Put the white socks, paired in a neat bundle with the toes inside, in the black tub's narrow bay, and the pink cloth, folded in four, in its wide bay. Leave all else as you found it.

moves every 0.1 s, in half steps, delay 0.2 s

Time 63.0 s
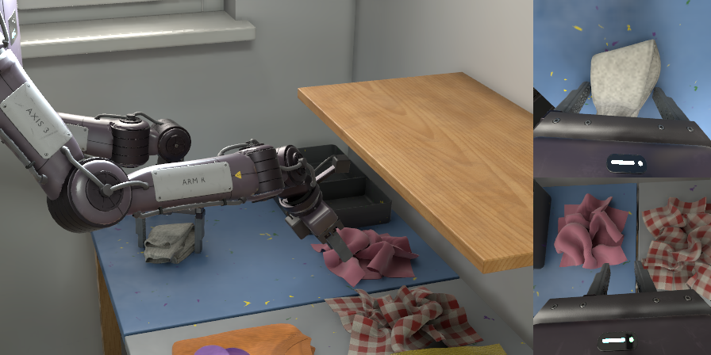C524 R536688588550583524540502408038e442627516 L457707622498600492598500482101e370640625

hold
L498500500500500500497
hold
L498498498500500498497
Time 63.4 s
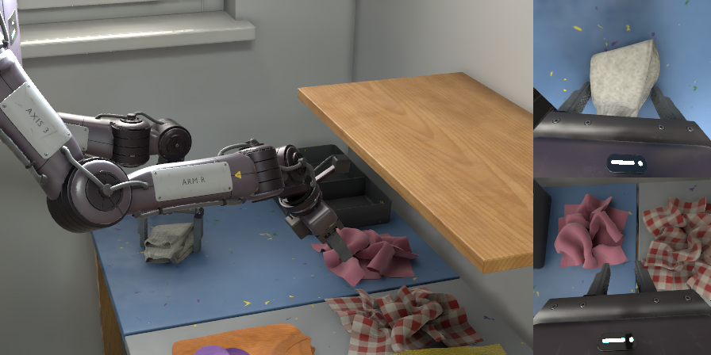C524 R536688588550583524540502408038e442627516 L457706622498600492598500482095e370640625

L498498498
L498498500500500500497
hold
L498500500500500500497
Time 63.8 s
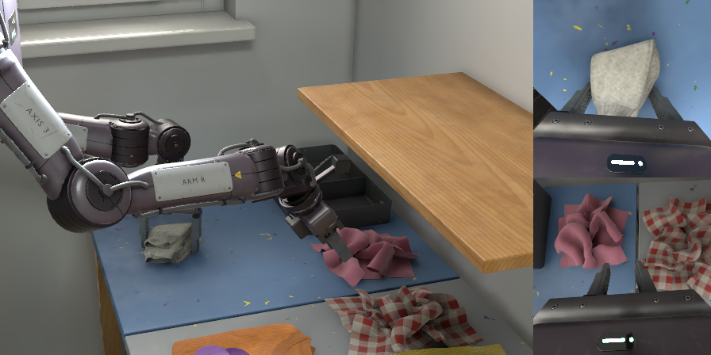C524 R536688588550583524540502408038e442627516 L457707621499600492598500482089e370640625

hold
L498498498500500500497
hold
L500498500500500500497
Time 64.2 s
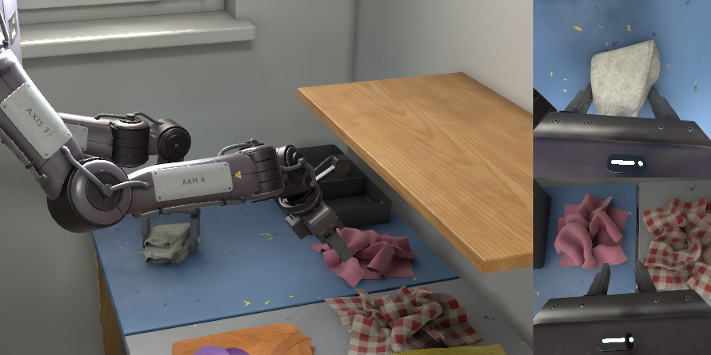C524 R536688588550583524540502408038e442627516 L457707622498600492598500482083e370640625

hold
L498500500500500500497
hold
L498500500500500500497
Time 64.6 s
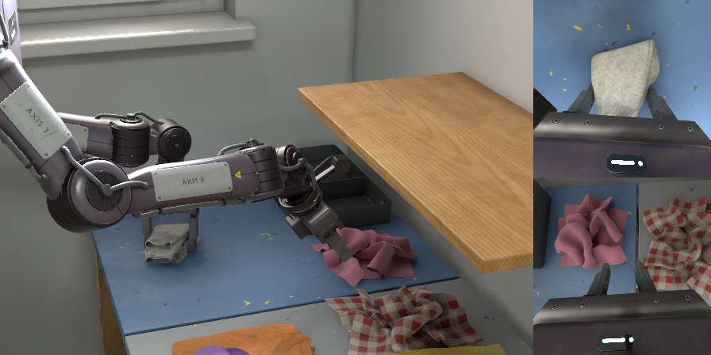C524 R536688588550583524540502408038e442627516 L457706621498600492598500482077e370640625

hold
L498498500500500500497
hold
L498498500500500500497
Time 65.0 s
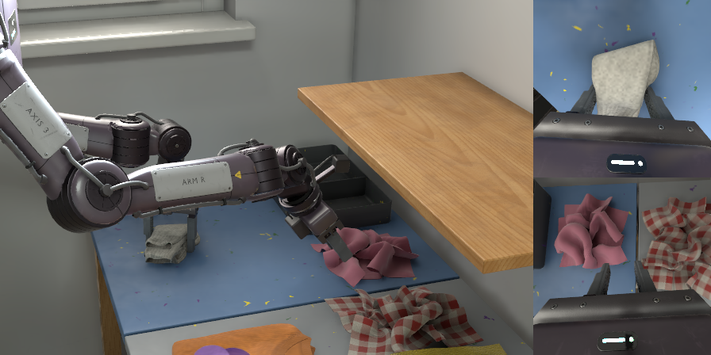C524 R536688588550583524540502408038e442627516 L457707622498600492598500482071e370640625

hold
L498500500500500498497
hold
L498498498500500500497
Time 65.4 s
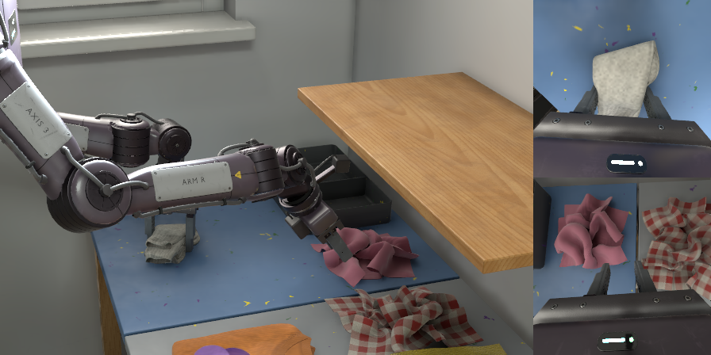C524 R536688588550583524540502408038e442627516 L457707622498600492598500482062e370640625

hold
L498500500500500500497
L498500500
L498498500500500500497
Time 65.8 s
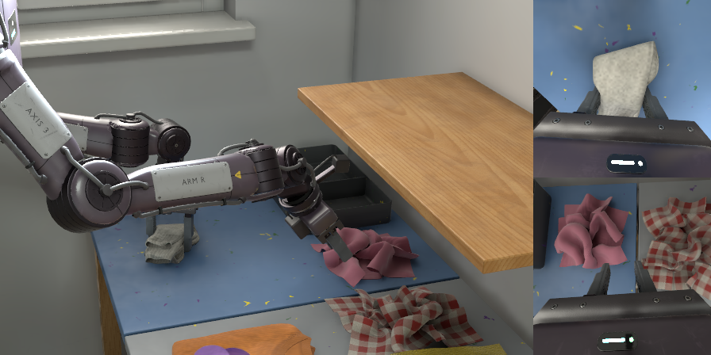C524 R536688588550583524540502408038e442627516 L457706621498600492598500482059e370640625

hold
L500498500500500500497
hold
L498500498500500500497
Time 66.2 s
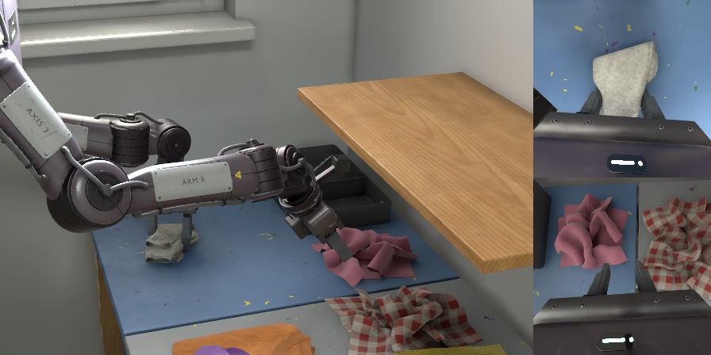C524 R536688588550583524540502408038e442627516 L457706622498600491598500482051e370640625

hold
L498500500500500500497
hold
L498498500500500500497
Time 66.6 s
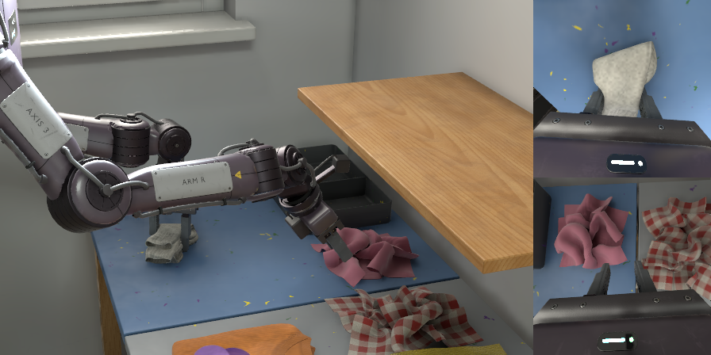C524 R536688588550583524540502408038e442627516 L457707621498600491598500482048e370640625

hold
L498500500500500500497
hold
L498498500500500500497
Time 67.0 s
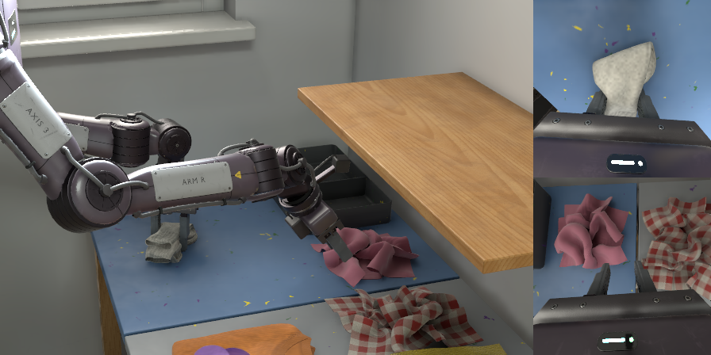C524 R536688588550583524540502408038e442627516 L457707622498600491598500482039e370640625

hold
L498498500500500498497
L500492500502502498500
L502460500502514488497
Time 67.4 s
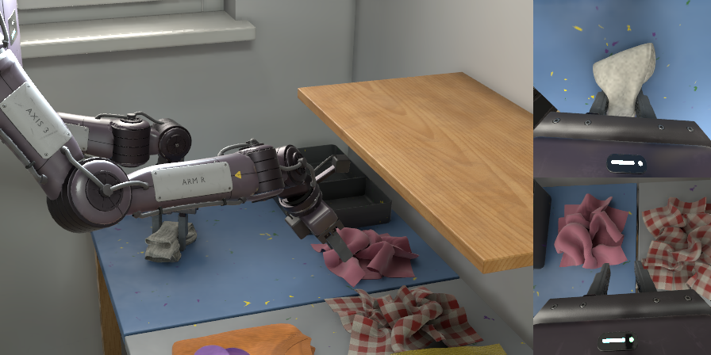C524 R536688588550583524540502408038e442627516 L457707622498600491598501482036e370640625

L509426505503526477500
L526416512505532475497
L545424520507532475500
L565442529509532479497
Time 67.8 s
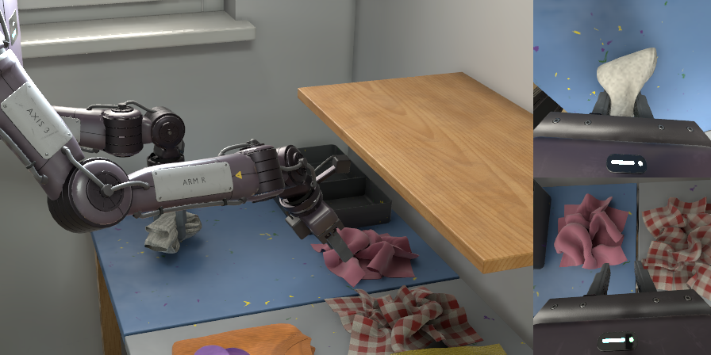C524 R536688588550583524540502408038e442627516 L458698622506600493596492472030e366640627

L577460534512532484500
L582472535512530488497
L584480535513530492500
L584488537514530496497
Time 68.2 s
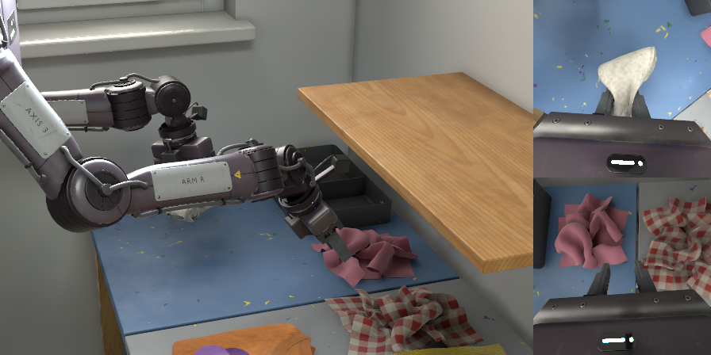C524 R536688588550583524540502408038e442627516 L472685628521598496583480448025e372641630

L584492537512532498500
L584494537512532500497
L578494536510528503500
L545494522506518501497
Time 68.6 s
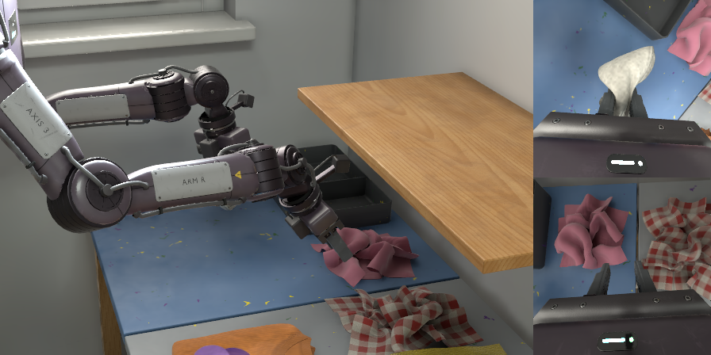C524 R536688588550583524540502408038e442627516 L492682636524597499567483428020e389641631

L513496504502506500500
L496498499500500500497
hold
hold
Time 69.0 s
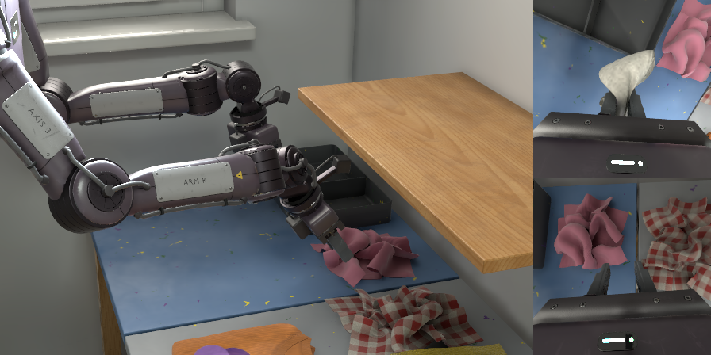C524 R536689588550583524540502408038e442627516 L503682640522598501557488418015e400638633

hold
L500498500
hold
hold
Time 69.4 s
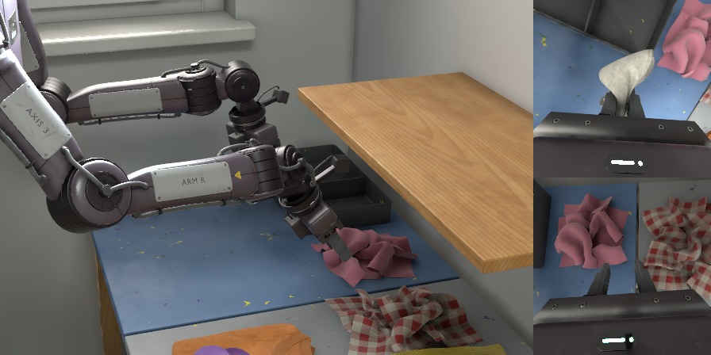C524 R536688588550583524540502408038e442627516 L503682640522598501557488419014e401638633

hold
hold
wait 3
L537498519507508491500
L578498539514516484500
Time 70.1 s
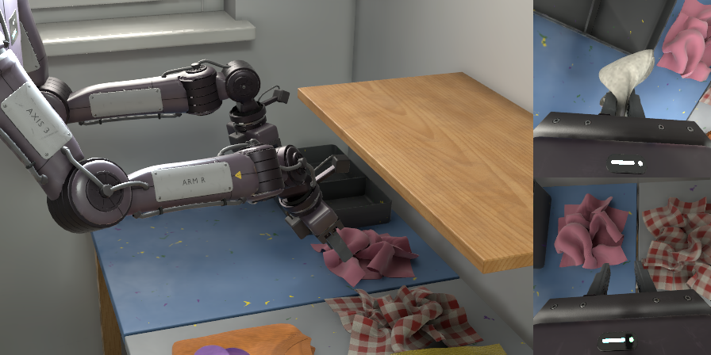C524 R536688588550583524540502408038e442627516 L503681640522598501557488419014e401638633

L594498549516518484500
L592502548516520484500
L587518544516520482500
L581536541518518481500
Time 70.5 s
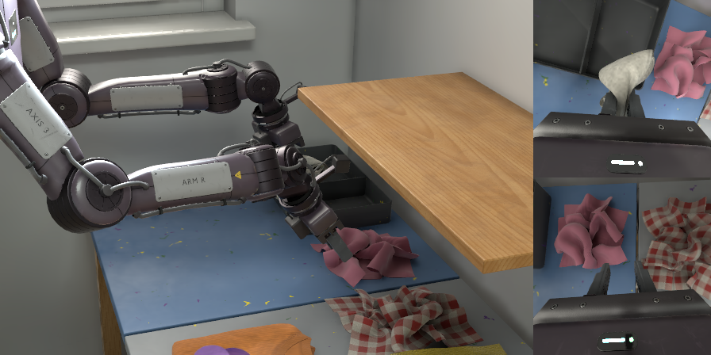C524 R536688588550583524540502408038e442627516 L520682648532594507546491412014e409635636

L570556535520518483500
L555572529518516485500
L529572518511510490500
L507558505505504495540
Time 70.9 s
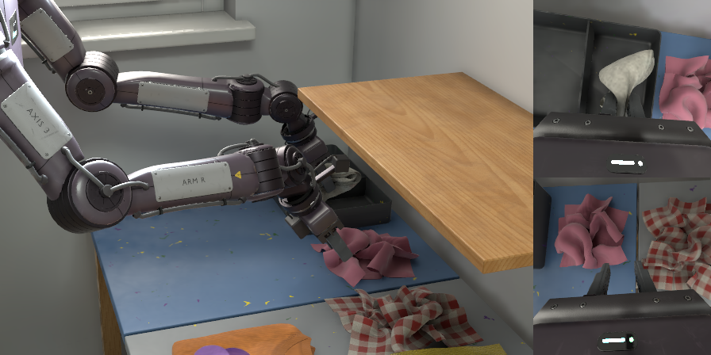C524 R536688588550583524540502408038e442627516 L537692656545588514533498406014e421629641

L496532499502500498540
L494510497500500498540
L494500499500500500540
L496496501500500500540
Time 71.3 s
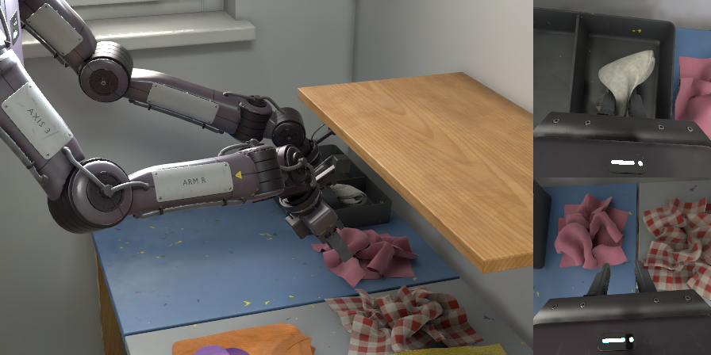C524 R536688588550583524540502408038e442627516 L539703658548586515530500405031e427624641

L498496500500500500533
hold
L498496498
L496490499
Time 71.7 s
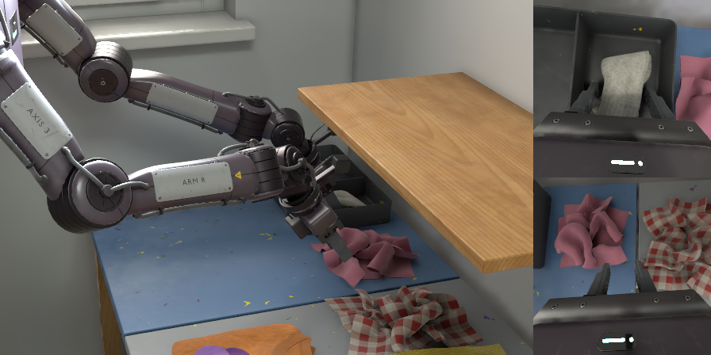C524 R536688588550583524540502408038e442627516 L539703658548586515530500405079e427624642

L492466497
L483440494
L479428493
L479430491500500500497
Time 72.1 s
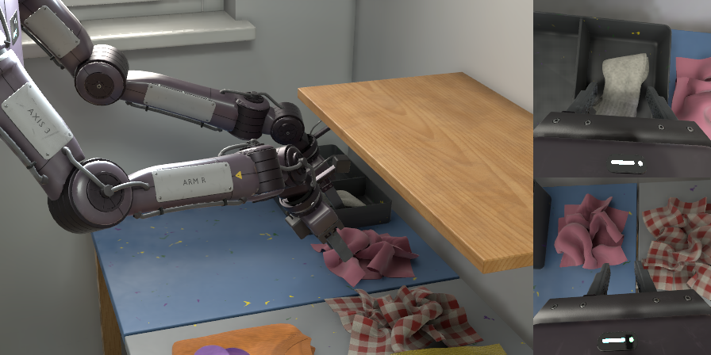C524 R536688588550583524540502408038e442627516 L539698658548586515530500405079e425626642

L468444476497498506500
L457462456492494513500
L463486435492492515500
L473506423492492517497
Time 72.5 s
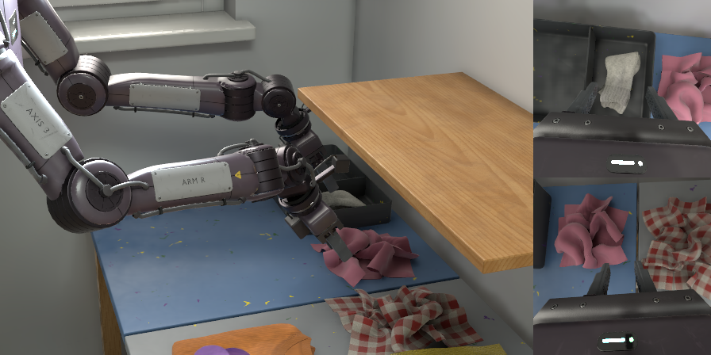C524 R536688588550583524540502408038e442627516 L532685654545588514531499405079e417631642

L480516418492492517500
L485520419492490515497
L487524419492490515500
L487520425492492515497
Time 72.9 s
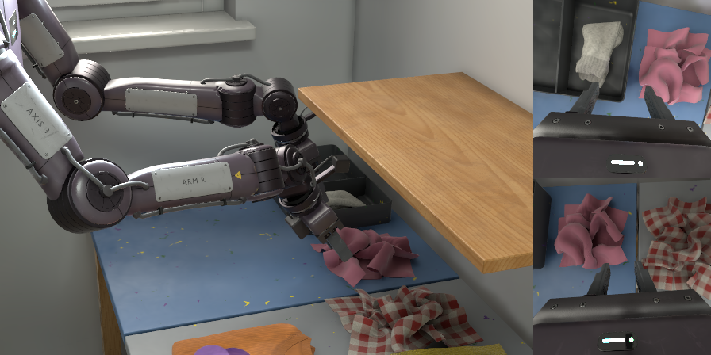C524 R536688588550583524540502408038e442627516 L527686637533594511538498407069e417631636

L490510455
L494502487498500502497
hold
L498498502500500500497
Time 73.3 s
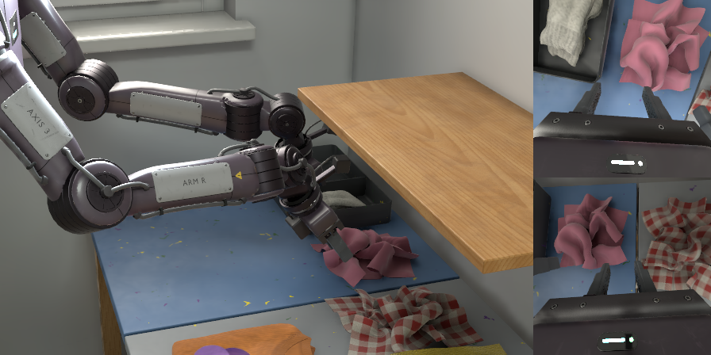C524 R536688587550583524540503408038e442627516 L525690624524597509542497409063e421629630

hold
L498498500500500500497
hold
L498498500500500500497
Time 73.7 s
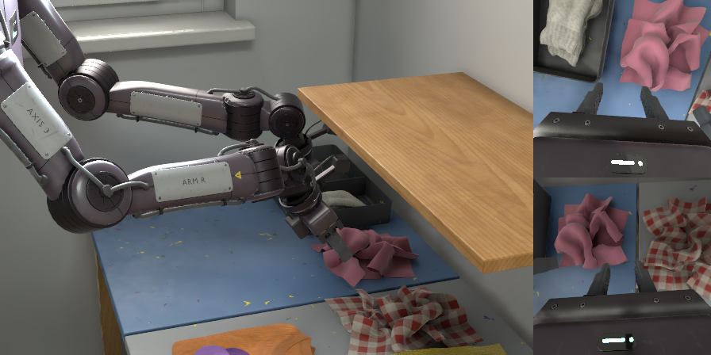C524 R536688588550583524540502408038e442627516 L525690624524597509542497409057e421629630

hold
L498498500500500500497
hold
L496498501500500500497
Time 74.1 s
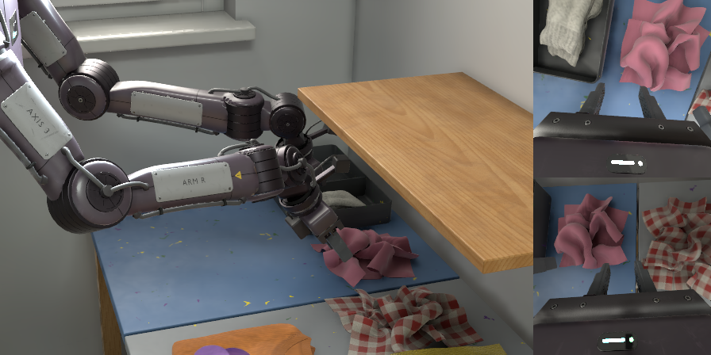C524 R536688588550583524540502408038e442627516 L525690624524597509542497409051e422629630

hold
L496498501500500500497
hold
L498498500500500500497
